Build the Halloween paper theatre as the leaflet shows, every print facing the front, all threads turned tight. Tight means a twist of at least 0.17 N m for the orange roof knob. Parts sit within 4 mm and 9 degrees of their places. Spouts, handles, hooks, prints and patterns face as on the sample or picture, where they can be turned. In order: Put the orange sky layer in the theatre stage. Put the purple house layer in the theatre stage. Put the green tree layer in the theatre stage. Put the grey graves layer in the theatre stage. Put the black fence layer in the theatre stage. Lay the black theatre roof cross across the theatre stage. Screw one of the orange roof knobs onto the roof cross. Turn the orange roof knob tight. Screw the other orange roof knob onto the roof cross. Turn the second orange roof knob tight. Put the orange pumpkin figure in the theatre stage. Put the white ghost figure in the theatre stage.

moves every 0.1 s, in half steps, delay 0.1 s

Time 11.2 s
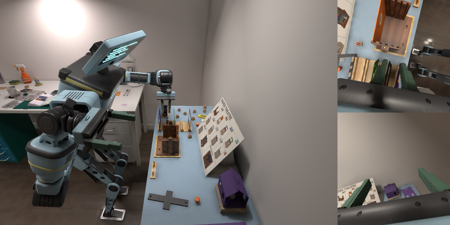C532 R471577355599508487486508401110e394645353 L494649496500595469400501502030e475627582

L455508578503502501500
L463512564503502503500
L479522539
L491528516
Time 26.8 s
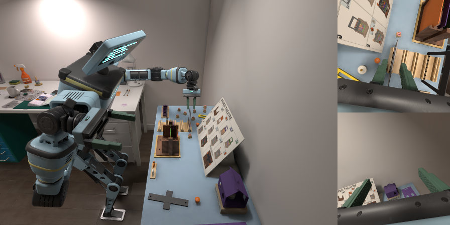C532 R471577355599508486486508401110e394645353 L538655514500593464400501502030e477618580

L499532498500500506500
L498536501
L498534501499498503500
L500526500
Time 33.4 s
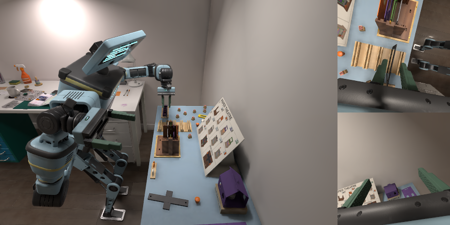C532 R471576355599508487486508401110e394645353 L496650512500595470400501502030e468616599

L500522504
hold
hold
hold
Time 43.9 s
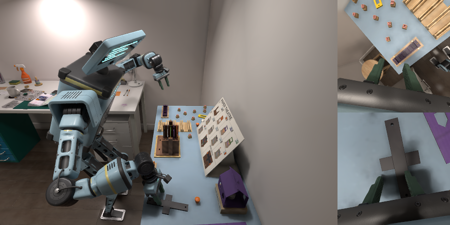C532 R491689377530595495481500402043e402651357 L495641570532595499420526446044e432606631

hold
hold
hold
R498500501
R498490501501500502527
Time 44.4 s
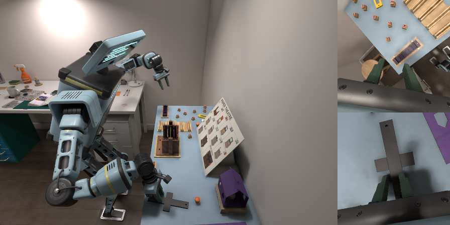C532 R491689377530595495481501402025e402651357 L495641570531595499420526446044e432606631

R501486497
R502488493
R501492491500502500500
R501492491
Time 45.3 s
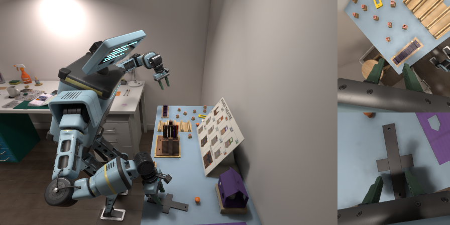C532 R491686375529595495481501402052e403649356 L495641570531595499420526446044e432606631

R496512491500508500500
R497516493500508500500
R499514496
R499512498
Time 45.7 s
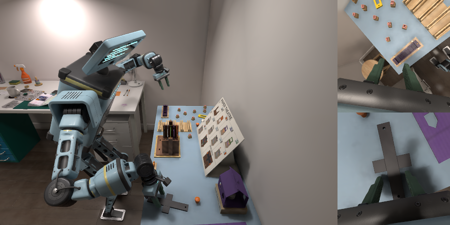C532 R491689374529595494476501403052e402649356 L495641570531595499420526446044e432606631

R500510500
R500508500
hold
R500500500
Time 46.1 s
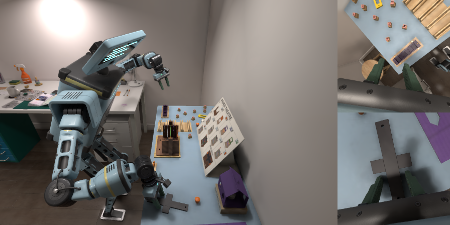C532 R491691374529596494476501403052e402650356 L495641570531595499420526446044e432606631

R500498500500500500473
hold
hold
hold
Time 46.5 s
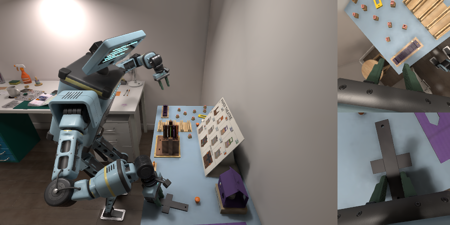C532 R491690374529596494476501403029e402650356 L495641570531595499420526446044e432606631

hold
hold
R501482502500500500495
R502458506500498500500e509492496
R502436523499488503500
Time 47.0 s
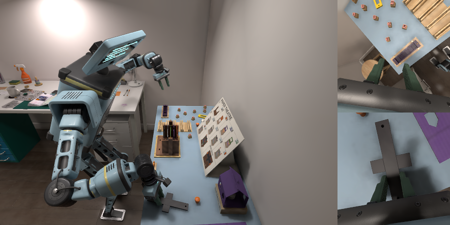C532 R491687374529595494476501403029e402650356 L495641570531595499420526446044e432606631

R504422543500476506500
R507424555499464509500
R509434561497452510500e555472498
R510440563498448507500e554458494
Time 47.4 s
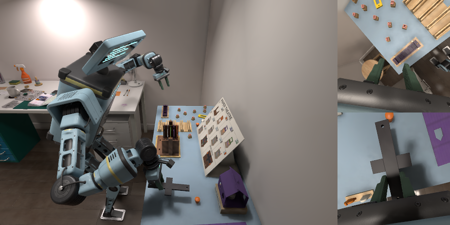C532 R492672384526597498498499400029e410645355 L495641570531595500420526446044e432606631

R509440561500448506500e551450493
R508442564500448506500e554452500
R509444567502448506500e557458508
R511450573502448506500e558462511
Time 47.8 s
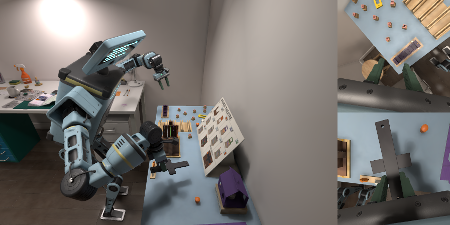C532 R493659398520598506538498407029e422636354 L495640570532595500420526446044e432606631

R512458575503450503500e560462517
R512462579503448501500e557472520
R511470582504448500500e559478529
R512478585504448500500e557478531
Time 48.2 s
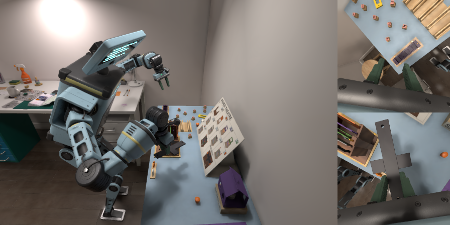C532 R496650415513598514571500430029e435628358 L495641570531595500420526446044e433606631

R514484585506450500500e554484533
R512492585507450497500e555498543
R513496587507448497500e556506549
R513498587507448497500
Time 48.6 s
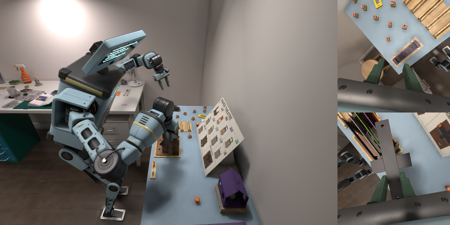C532 R498647434507597522593502463029e448625366 L495641570531595500420526446044e432606631

R513500587509450494500
R511502584507462495500
R511506577505474496500
R507518551503486497500
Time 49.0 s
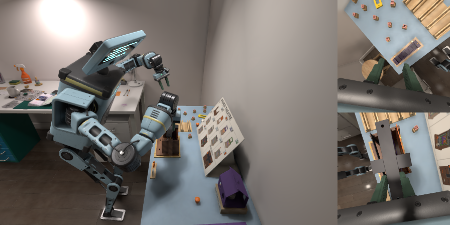C532 R501647453501596528600500495029e459627378 L495641570531595500420526446044e432606631

R504526522502496499500
R500520504
hold
hold
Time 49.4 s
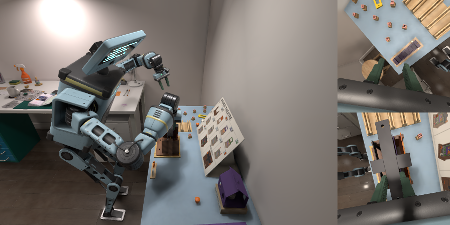C532 R501651457500596530600500499029e461630383 L495641570531595499420526446044e432606631

hold
R500504500500498500500
R502508499502498499500
R502510499502498499500
R500508500
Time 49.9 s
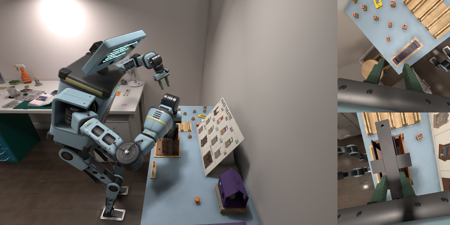C532 R502652457500595530600499500029e461630382 L495641570531595499420526446044e432606631

R498506501
hold
R500500500
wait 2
R500500500501500497500
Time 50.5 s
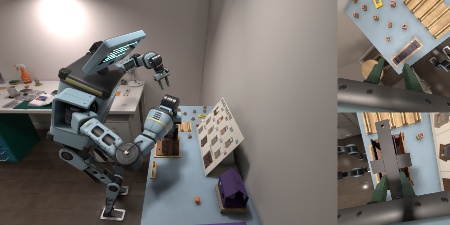C532 R501653457500595530600499501029e461631382 L495641570531595499420526446044e432606631

R500502500
R500506500502500499500
R500508500
R500510500
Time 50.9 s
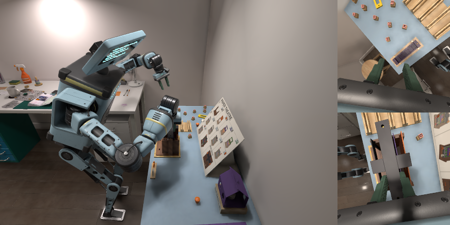C532 R501654458501595531600498501029e460631381 L495641570531595499420526446044e432606631

R500512500
R500510500
R500504500500500500515
hold
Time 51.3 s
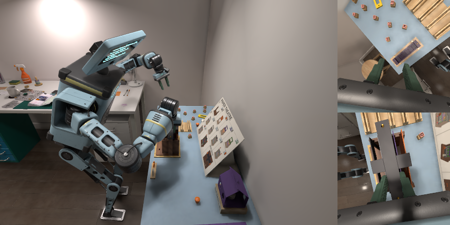C532 R501656458501595531600498501029e459633381 L495641570531595499420526446044e432606631

hold
hold
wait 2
R501482497 L511506489500498500496
R498464490 L524514478498490501500
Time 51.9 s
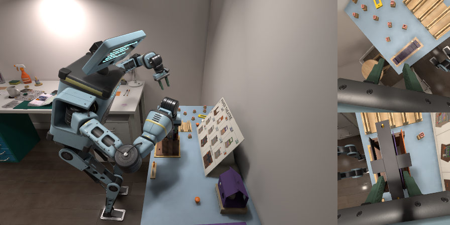C532 R501656458501595531600498501044e459633381 L495641570531595499420526446044e432606631

R491454467496504495500 L538522466491470504500
R485454441490506491500 L549528455483448507500
R480464416484508487500 L553530449480432508500
R475478403481512484496 L553530449480424510500
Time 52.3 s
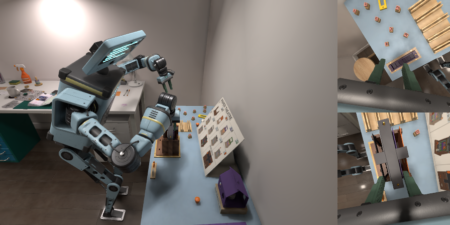C532 R500647450506596528600494498044e458628377 L503645563529596500433520428040e443608625

R474482394477512481500 L554532451480418510500e566508444
R474482396477512481500 L554532451482418509500e557508448
R475482398479512480500 L554530451482418509500
R475482404483510483500 L553532449484418508500
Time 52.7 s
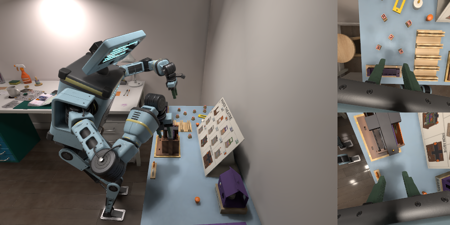C532 R494643428521597511597480491040e444622363 L515652552521598501486504401040e457610613

R480486428487506490500 L553530449486418508500
R486492454493504494500 L553532449488416509500
R495498476 L556532450488416509500
L556532450490418508500
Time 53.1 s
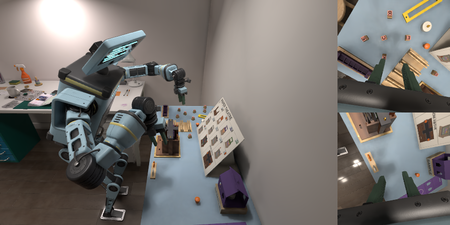C532 R490640412531595500594469488040e431618354 L526659541514599501547494412040e469615599

R500500500 L554530451492418507500
L553530449493416509500
L555532448495416509500
L554530451497420508500
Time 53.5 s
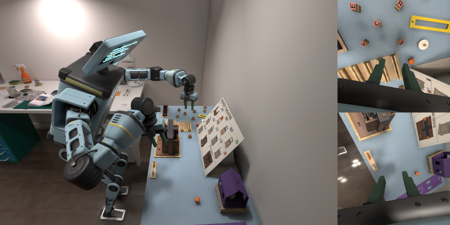C532 R490640411531595500594469488040e430618354 L538666529506600501591495458040e477618580

L546528458498438505500
L540524465499458503500
L533522470501472502500
L524526478500484500500
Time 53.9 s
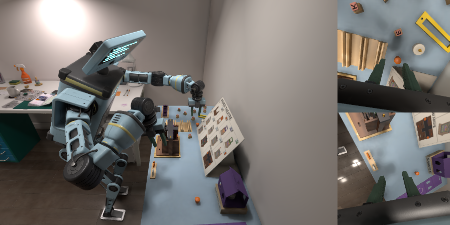C532 R490640411531595500594469488040e430618354 L548673520501600501600499505040e480619558

L515528488
L506518500
L503506501
hold
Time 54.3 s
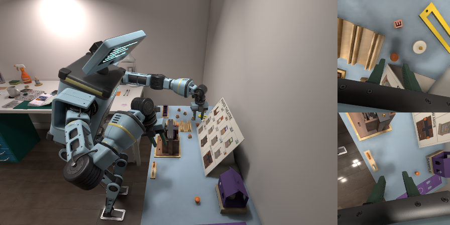C532 R490640411531595500594469488040e430618354 L552678517501600501599499512040e480619546

hold
hold
L500502500
L501516502
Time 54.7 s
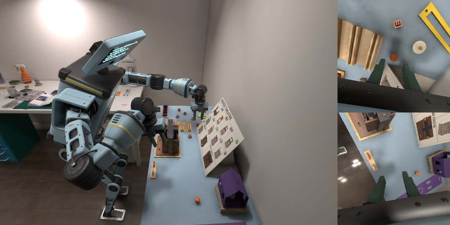C532 R490640411531595500594469488040e430618354 L552678517501600501599499512040e480619546

L501534502
L500546500
L500550500
L501538502
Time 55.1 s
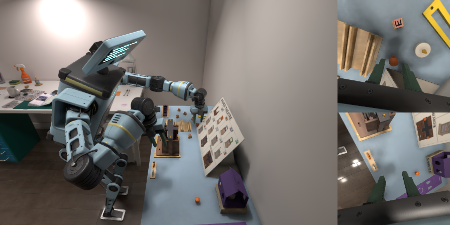C532 R490640411531595500594469488040e430618354 L552685517501600501599499512040e479622544

L500520500
L500510500
hold
hold
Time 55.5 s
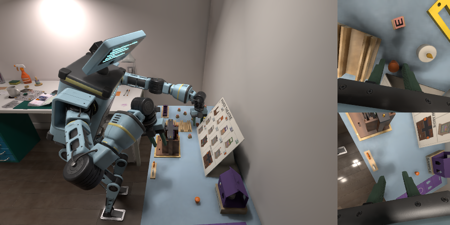C532 R490640411531595500594469488040e430618354 L552690517501600501599499512040e478624540

L500498500500500500480
hold
hold
hold
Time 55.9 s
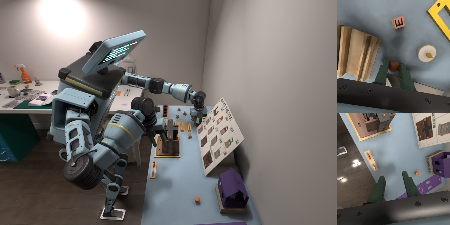C532 R490640411531595500594469488040e430618354 L552690517501600501599499511023e478624540

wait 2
L500484500500500500496
L499466498
L491454495500502500500
L480450493501504502500
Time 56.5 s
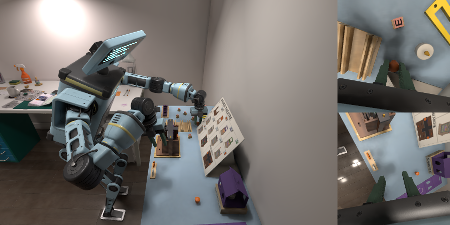C532 R490640411531595500594469488040e430618354 L552686517501600501599499511023e479623543

L476446492500506500500
L463440487500510500500
L444432479501516502500
L435426472501520502500
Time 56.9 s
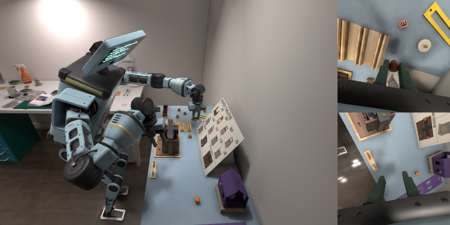C532 R490640411531595500594469488040e430618354 L546674515501600501600499507023e480620556

R500500500 L432428469500522500500
L430432463498522501500
L428438459499520503500
L427446451501520502500
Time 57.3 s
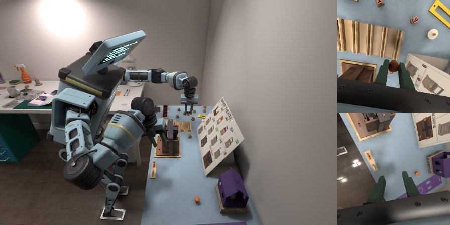C532 R490640411531595500594469488040e430618354 L531659508502600501600498491023e480615565

L425454446501520502500e502462493
L425464439501520502500e502458484
L427474434498520501500e502468473
L434488436498516501500e502472467
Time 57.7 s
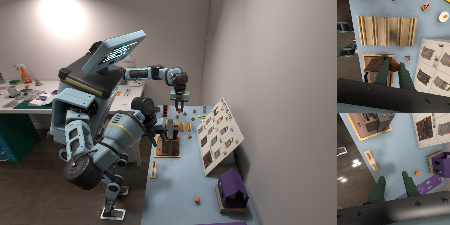C532 R490640411531595500594469488040e430618354 L515649497501600501597499477023e480608564

L451502451501510502500e501480470
L470518467
L488528485
L497524497
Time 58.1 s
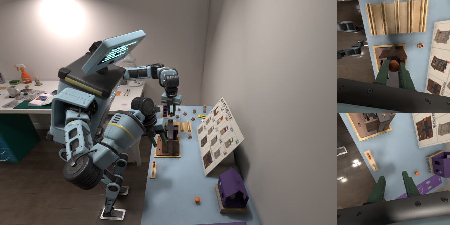C532 R490640411531595500594469488040e430618354 L504649485501600501595499468023e481605558

L500510500
hold
hold
L500502500500488500500
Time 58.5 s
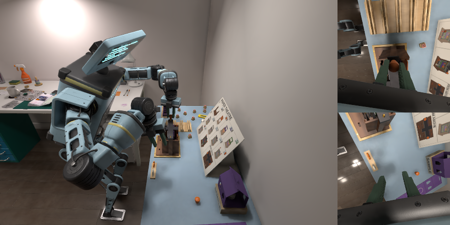C532 R490640411531595500594469488040e430618354 L503652485501600501595500468023e481606558

L500502500500474500500
L500504500500468500500
L500506500500470500500
L500508500500482500500
